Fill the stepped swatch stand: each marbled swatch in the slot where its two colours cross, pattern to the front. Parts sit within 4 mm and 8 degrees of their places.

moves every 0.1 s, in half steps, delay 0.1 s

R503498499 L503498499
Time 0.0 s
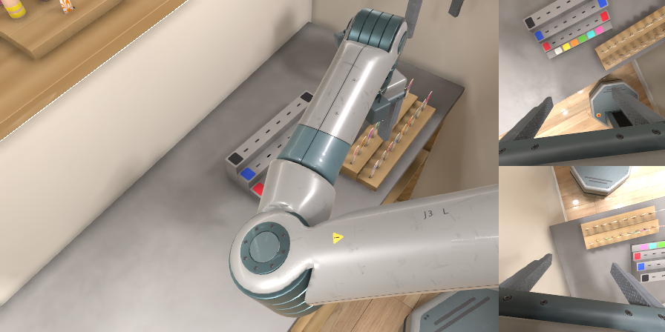C556 R590680465500600500412500453128e660642424 L531675370500600500588500547128e496622294

R503504499 L503504499
R503516499e497514501 L503516499e501520503
R503536499e497534501 L503536499e501538503
R504554500e497550501 L503552499e501554503
R503562499e498554499 L503560499e501558503
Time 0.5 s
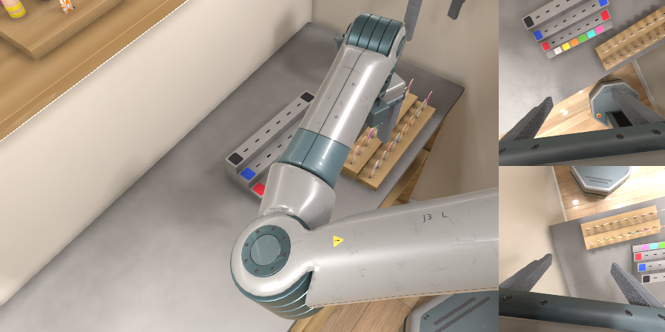C556 R590683465500600500412500453128e659645424 L531678370500600500588500547128e496624293

R503558499e498552499 L503558499e502558501
R503552497e498550499 L505552498e501556503
R505542498e497546503 L504542500e500550504
R504528500e496536505 L503528499e499540506
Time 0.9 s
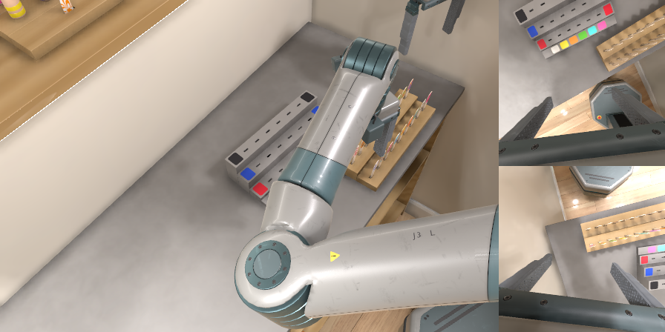C556 R590694465500600500412500453128e660655424 L531689370500600500588500547128e496634293

hold
hold
hold
hold
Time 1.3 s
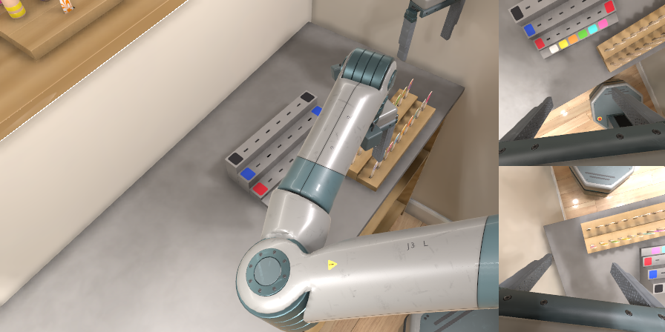C556 R590698465500600500412500453128e660660425 L531692370500600500588500547128e496639294

hold
hold
B500502500
B500508500
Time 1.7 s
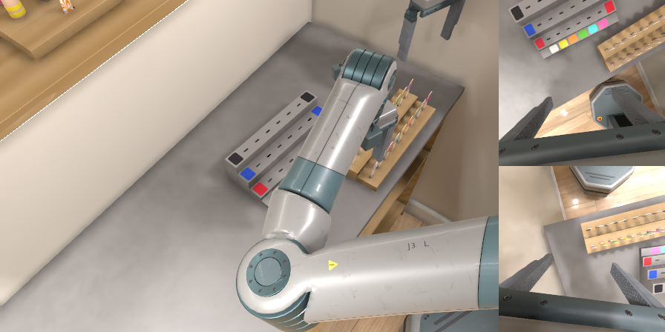C556 R590698465500600500412500453128e659660425 L531692370500600500588500547128e496639294

B499518500
B499528500
B499538500
B498546500
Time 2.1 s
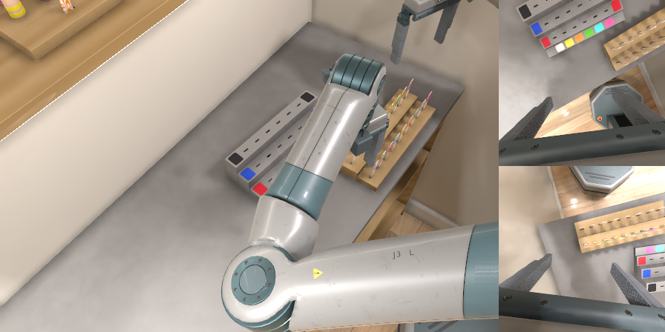C556 R584698461500600500412500453128e654660421 L524692366500600500588500547128e490639290

B498553500
R500498496 B498558500
B498562500
L503498499 B497565500
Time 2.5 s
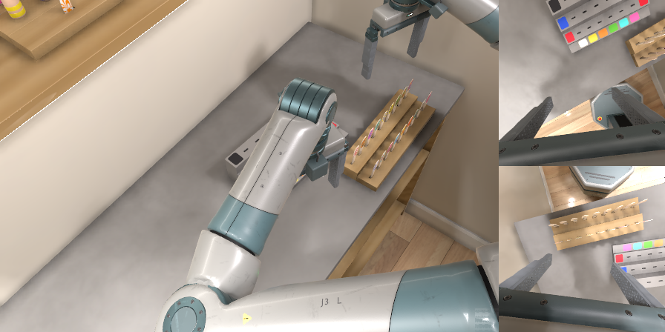C556 R563698449500600500412500453128e635660410 L504692354500600500588500547128e472639279

B497567500
B498567500
B498566500
B498564500
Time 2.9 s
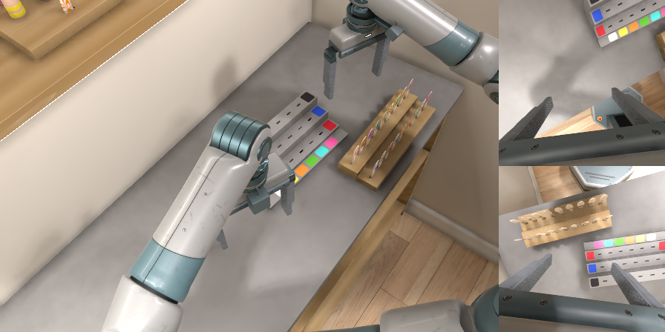C556 R539698435500600500412500453128e611660396 L480692340500600500588500547128e448639265

B498560500
B498554500
B498547500
B498540500
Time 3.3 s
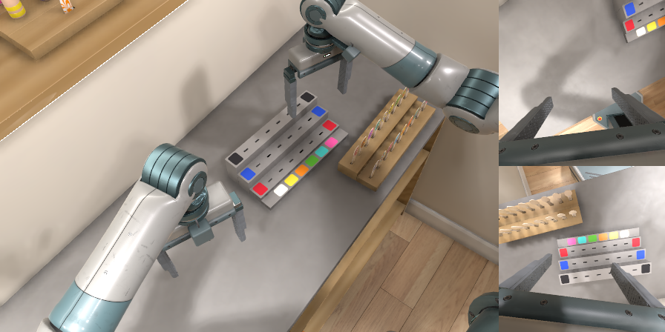C556 R518698422500600500412500453128e589660383 L458693327500600500588500547128e426639253

B499532500
B499522500
B500512500
hold
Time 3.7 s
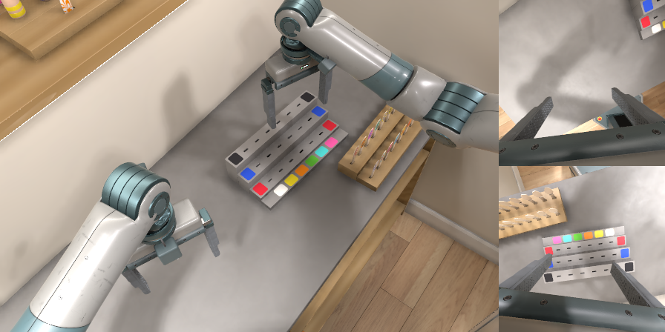C556 R507698416500600500412500453128e577660376 L448693321501600500588499547128e414639246

hold
hold
hold
hold
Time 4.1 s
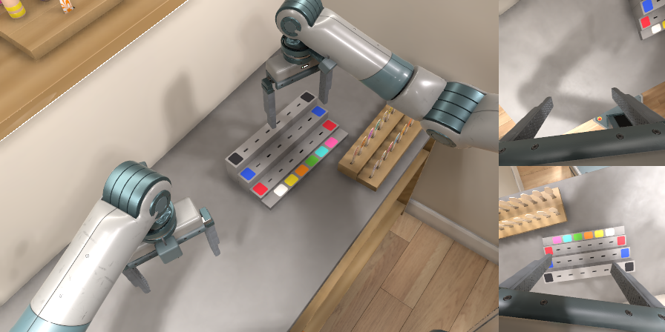C556 R508698417500600500412500453128e577660376 L448692322500600500588500547128e413639246

hold
hold
hold
hold
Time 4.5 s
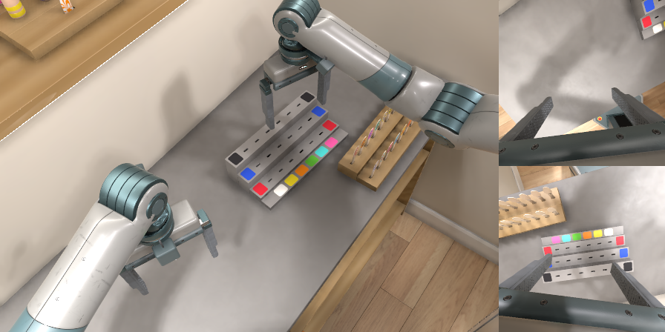C556 R507698416500600500412500453128e576660376 L448692321500600500588500547128e413639245

hold
hold
hold
R525502507505492504460e539504516
R552506517512484508460e584508532
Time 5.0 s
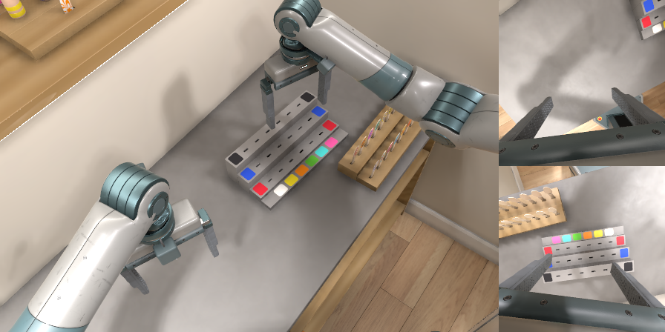C556 R507698416500600500412500453128e576660376 L448692321500600500588500547128e413639245

R587512526517478510460e636506549
R607514531518474513460e668496552
R621518533520470514460e682492543
R625518535521466516460e683498522
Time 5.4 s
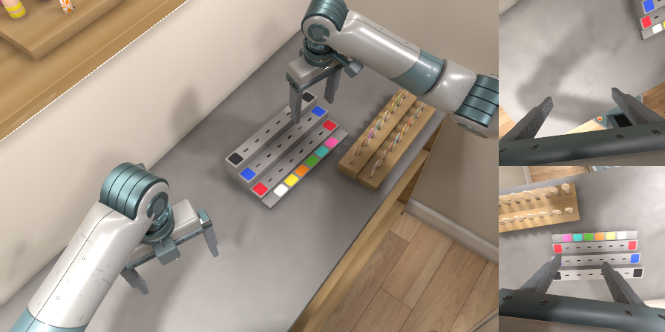C556 R519700420495599509418501443088e597661383 L448692321500600500588500547128e413639245

R626520533521464516500
R625518535524464515500
R626516537524466515464
R624516536524466515500
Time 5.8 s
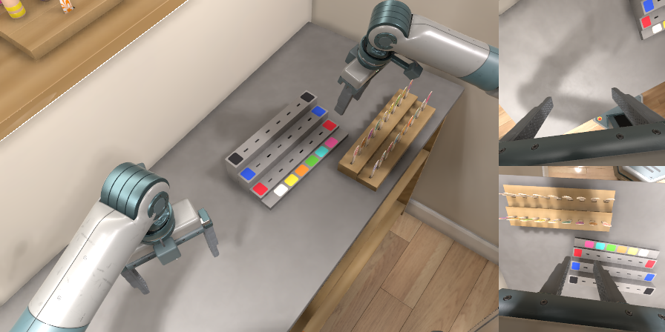C556 R540703426482596520432503427048e629662384 L448692321500600500588500547128e413639245

R619514534522468514500
R609514530522470514500
R588510524520474514500
R564506518517476510500
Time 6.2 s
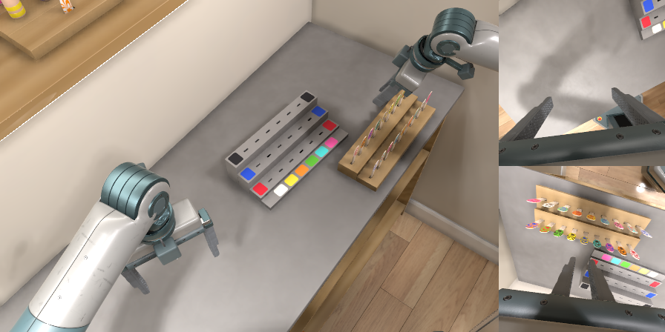C556 R561706433469591528447508416028e658659377 L448692321500600500588500547128e413639245

R537502510
R515500505505492502500
hold
hold
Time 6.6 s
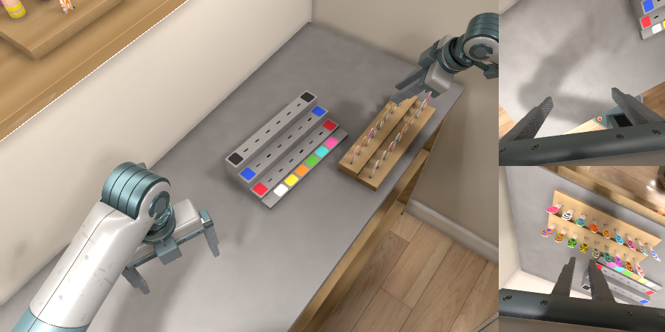C556 R570707435462587532456513411028e670655372 L448692321500600500588500547128e413639245

hold
R502498496
hold
R502498496
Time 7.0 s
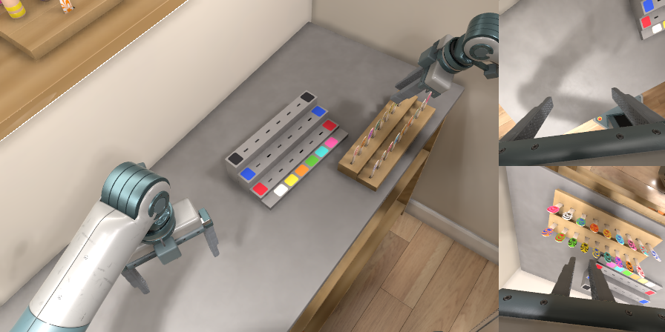C556 R570707435461587532456513411028e670655372 L448692321500600500588500547128e413639245

R502498495
hold
hold
hold
R496494494499492497500
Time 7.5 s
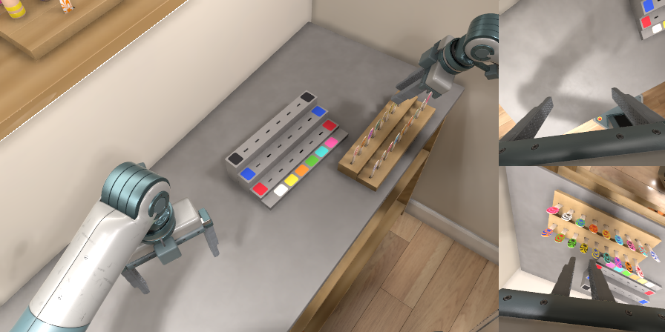C556 R570707435461587532456513411028e670655372 L448692321500600500588500547128e413639245

R492490488499482493500
R485488480500474489500
R480490476501472487500
R474492471499470487500
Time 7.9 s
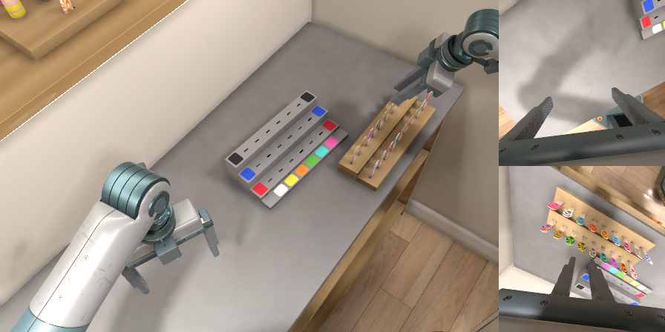C556 R568706433462588527466515407028e669654374 L448692321500600500588500547128e413639245

R471494467499468487500
R468496464498466484500
R466498458498464484500
R463496457498462484500
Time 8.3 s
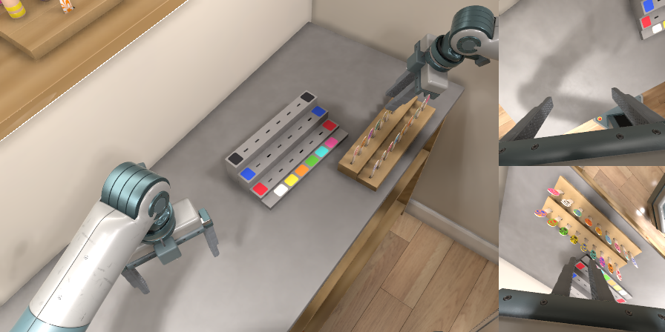C556 R563706427465592520487516402028e664653377 L448692321500600500588500547128e413639245

R463498457499462482500
R463500457499460482500
R463502457499458482500
R463504457499456482500
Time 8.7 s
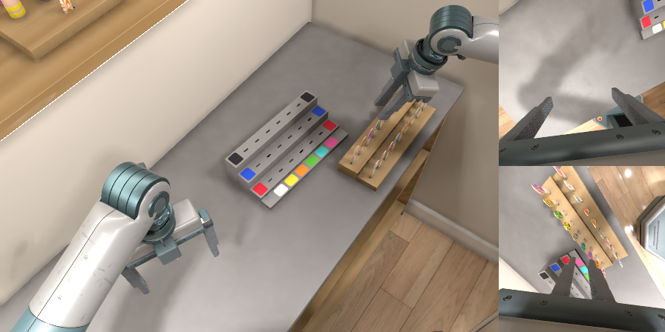C556 R556706420472595512512516402028e656653382 L448692321500600500588500547128e413639245

R464504458499458482500
R466506458499458482500
R466506458499460482500
R467508461499460482500
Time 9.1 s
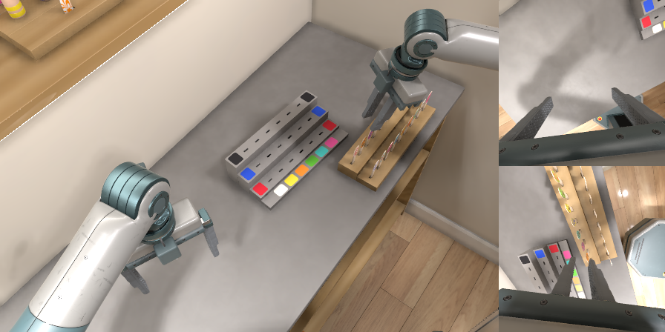C556 R550707413480598505539513409028e646652386 L448692321500600500588500547128e413639245

R470510464499462482500
R475512469498464484500
R479514473500466485500
R484514477499470487500
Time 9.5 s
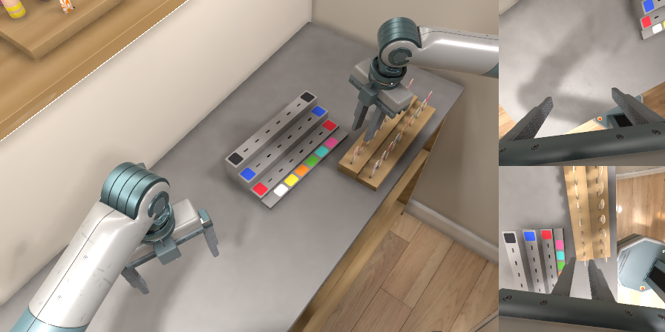C556 R544709407490599501560507420028e635652389 L448692321500600500588500547128e413639245

R489516482499472487500
R494516489499472488500
R499514493500474489500
R502510496501482494500
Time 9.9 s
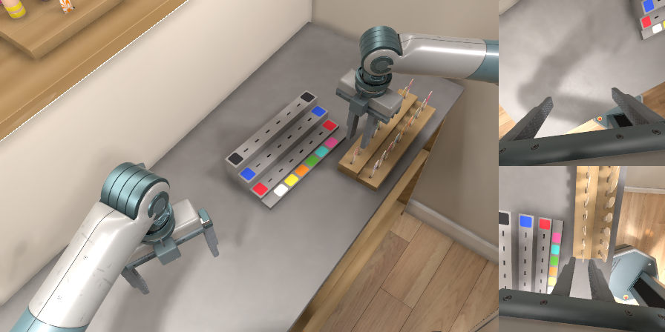C556 R542712404498600500574501432028e628652391 L448692321500600500588500547128e413639245

hold
hold
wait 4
R502496501
hold
